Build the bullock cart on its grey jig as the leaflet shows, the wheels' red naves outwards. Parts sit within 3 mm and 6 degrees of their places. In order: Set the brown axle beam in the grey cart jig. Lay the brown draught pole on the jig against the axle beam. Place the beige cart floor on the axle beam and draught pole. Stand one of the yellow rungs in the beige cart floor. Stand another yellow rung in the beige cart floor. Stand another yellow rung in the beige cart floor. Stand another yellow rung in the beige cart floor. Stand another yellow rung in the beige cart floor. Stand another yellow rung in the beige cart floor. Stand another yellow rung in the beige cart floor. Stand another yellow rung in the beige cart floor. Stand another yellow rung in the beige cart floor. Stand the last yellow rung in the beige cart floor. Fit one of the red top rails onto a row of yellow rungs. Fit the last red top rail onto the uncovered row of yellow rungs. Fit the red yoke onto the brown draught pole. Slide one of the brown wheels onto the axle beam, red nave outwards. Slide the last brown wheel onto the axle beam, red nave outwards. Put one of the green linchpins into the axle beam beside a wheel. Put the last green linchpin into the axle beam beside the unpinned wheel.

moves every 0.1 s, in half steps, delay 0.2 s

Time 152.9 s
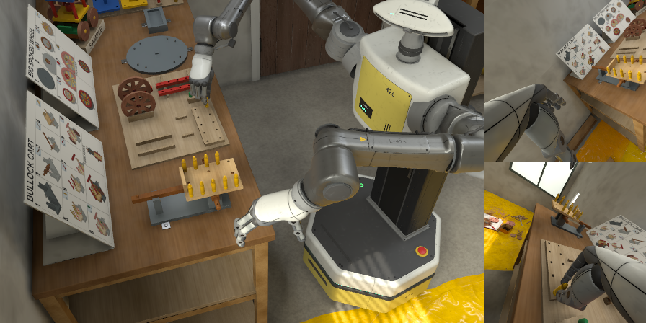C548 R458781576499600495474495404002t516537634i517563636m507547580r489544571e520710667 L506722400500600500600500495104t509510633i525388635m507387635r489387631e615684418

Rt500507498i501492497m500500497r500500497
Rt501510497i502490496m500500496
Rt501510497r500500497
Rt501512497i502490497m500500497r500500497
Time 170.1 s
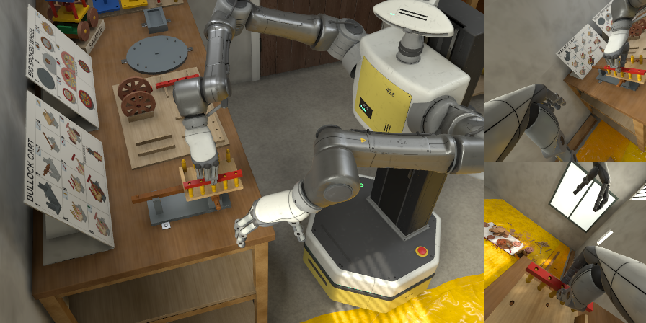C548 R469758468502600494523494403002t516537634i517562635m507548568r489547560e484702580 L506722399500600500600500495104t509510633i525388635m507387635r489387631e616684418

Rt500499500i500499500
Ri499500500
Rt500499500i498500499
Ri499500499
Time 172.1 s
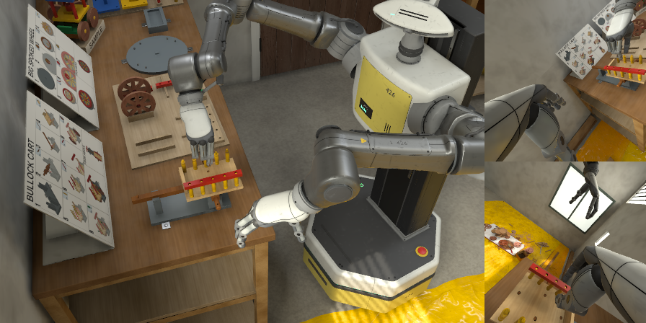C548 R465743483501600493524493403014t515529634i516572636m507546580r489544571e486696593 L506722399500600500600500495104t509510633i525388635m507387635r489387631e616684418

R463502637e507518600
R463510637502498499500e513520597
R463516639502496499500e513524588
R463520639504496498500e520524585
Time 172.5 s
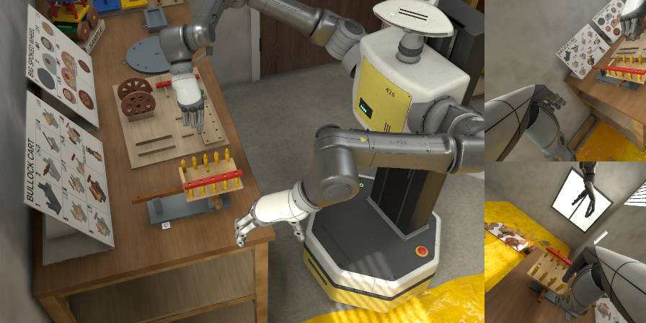C548 R457743512501600493525493403014t515529634i517572636m507546580r489544571e488698616 L506722400500600500600500495104t509510633i525388635m507387635r489387631e616684418

R464524636e521524576
R464526636504498500500e523524571
R464530634e524524564
R465532632503496501500e524522555
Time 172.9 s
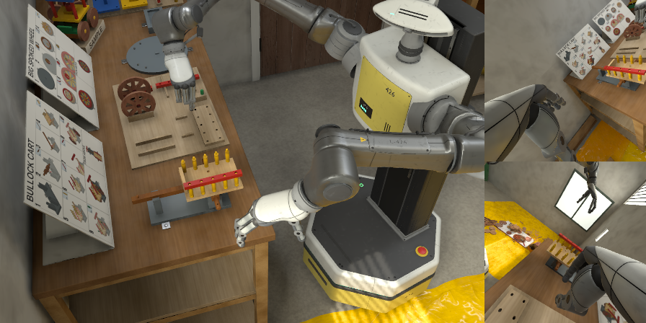C548 R449748540501600494527494404014t515529634i517572636m507546580r489544571e494703634 L506722400500600500600500495104t509510633i525388635m507387635r489387631e616683418

R464534634e522524549
R465538634504498498500e521520541
R465542632504498498500e517520534
R466544629e512522527
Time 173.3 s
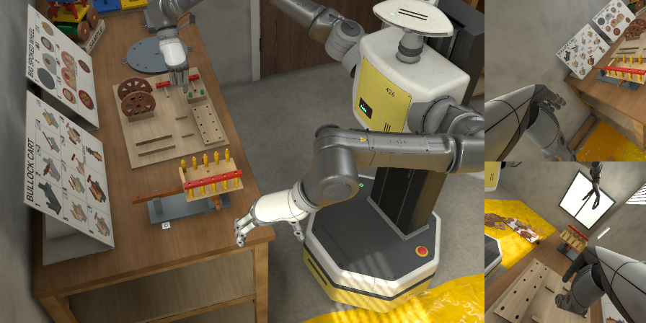C548 R442755568501600495528495404014t515529634i517572636m507546580r489544571e500708646 L506722400500600500600500495104t509510633i525388635m507387635r489387631e616684418

R466548629503498501500e509518520
R468552624503498501500
R469556617
R475556596
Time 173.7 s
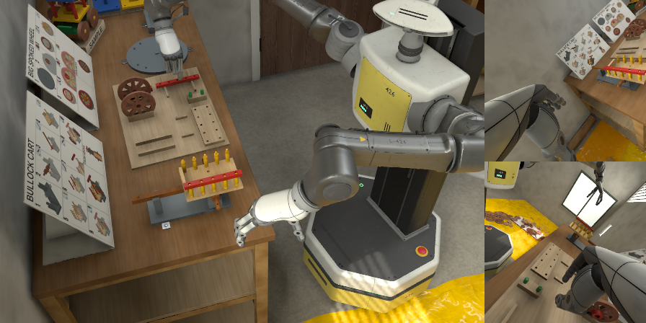C548 R434765595501600495530495405014t515529634i517572636m507546580r489544571e503711652 L506722400500600500600500495104t509510633i525388635m507387635r489387631e616684418

R484552566
R492544536
R499530513503498501500
R503514501
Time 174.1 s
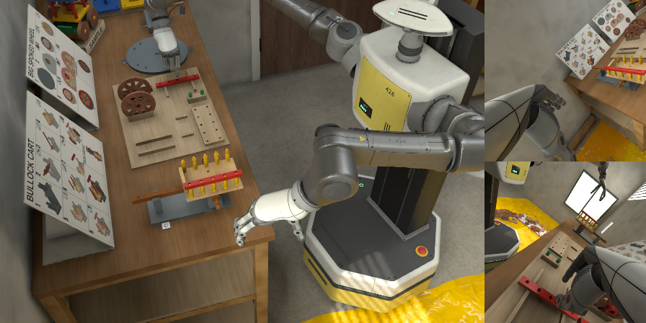C548 R430777610501600495530495405014t515529634i517572636m507546580r489544571e502716653 L506722400500600500600500495104t509510633i525388635m507387635r489387631e615684418

R504504498
hold
hold
R502508499
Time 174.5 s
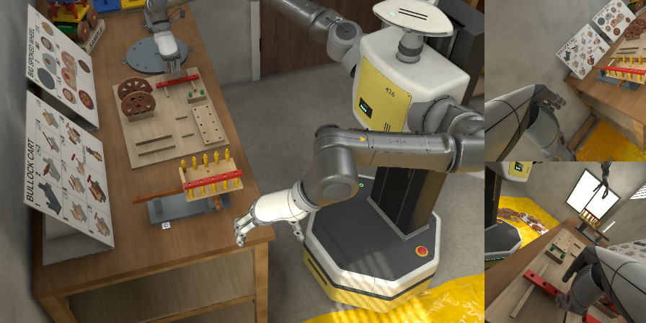C548 R430779611501600496531496405014t515529634i517572636m507546580r489544571e502717653 L506722400500600500600500495104t509510633i525388635m507387635r489387631e615684418

R502518499
R502524499
R502526499
R504524498
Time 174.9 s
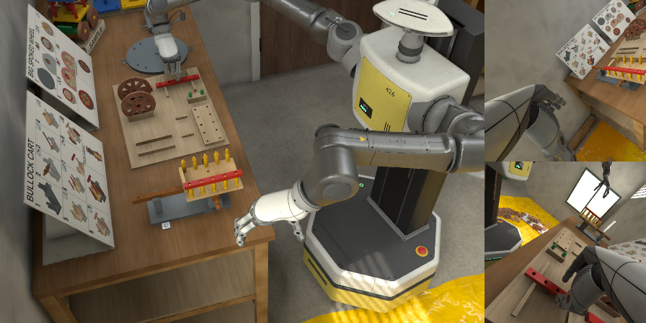C548 R430782611501600496531496405014t515529634i517572636m507546580r489544571e501718653 L506722400500600500600500495104t509510633i525388635m507387635r489387631e615684418

R504518498
R502508499
hold
hold
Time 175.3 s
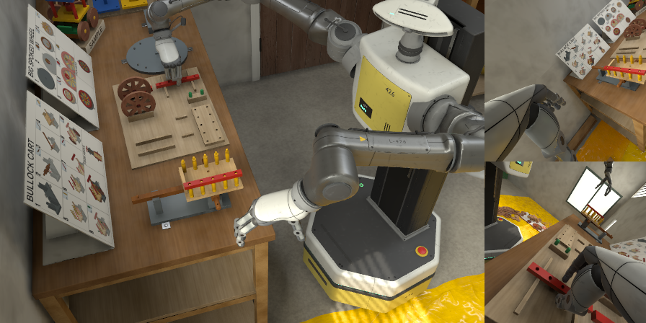C548 R430787610501600496531496405014t515529634i517572636m507546580r489544571e501720653 L506722400500600500600500495104t509510633i525388635m507387635r489387631e615684418

hold
Rt500502501i500496500
Rt500503501i500495500
Rt501504500i500494500
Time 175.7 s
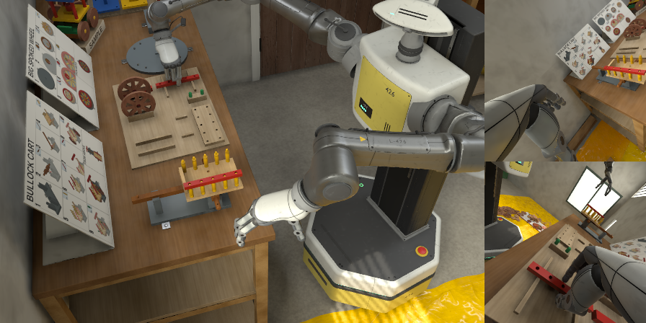C548 R430787610501600496531496405013t515530634i517572636m507546580r489544571e501720653 L506722400500600500600500495104t509510633i525388635m507387635r489387631e615684418

Rt501506500i500494500
Rt501506500i501494500
Ri501494500
Rt500507498i501492498
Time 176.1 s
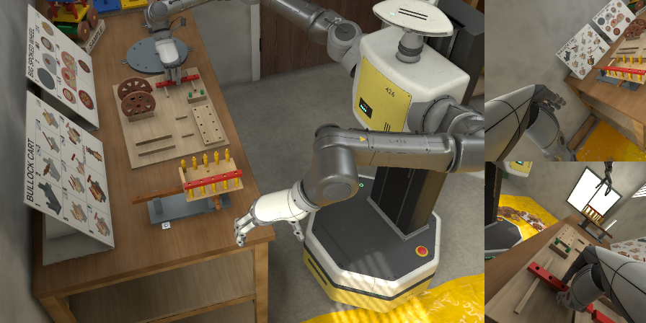C548 R430787610501600496531496405005t516535635i517565636m507547580r489544571e501720653 L506722400500600500600500495104t509510633i525388635m507387635r489387631e615684418

Rt502522491i504478490m500500497r500500497
Rt504535483i507465481
Rt505539480i507463478m500500496r500500497
R504492500t505539481m500500497r500500497
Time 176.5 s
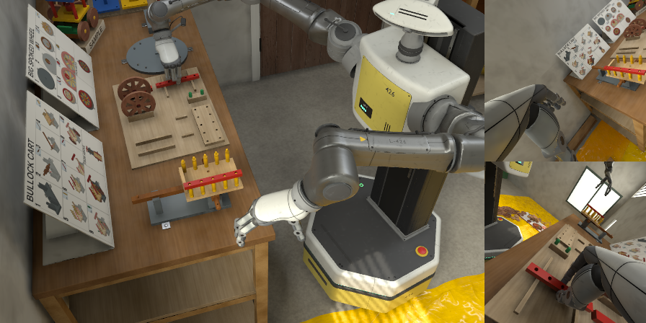C548 R430787611501600496531496405002t516536634i518562635m507547578r489544569e501720653 L506722400500600500600500495104t509510633i525388635m507387635r489387631e615684418

R504480500t505538481i507463479m500500497r500500497e498490495
R506464489t505538481m500500497r500500497
R509450470t505538481m500500497r500501497
R518442442t505538481m500500497r500501497
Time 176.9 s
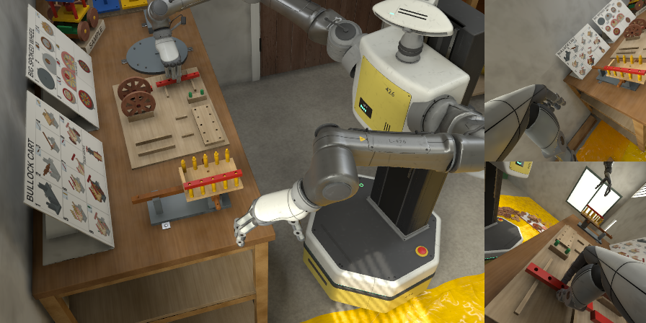C548 R430783610501600496531496405001t516537634i518562635m507547574r489544565e501718653 L506722400500600500600500495104t509510633i525388635m507387635r489387631e615684418

R530438410501502502500t505538481m500500497r500501497
R536438385t505538481m500500497r500501497
R539444375498502501500t505538481m500500497e491478480
R538450369t505538481m500501498r500501499e484476470
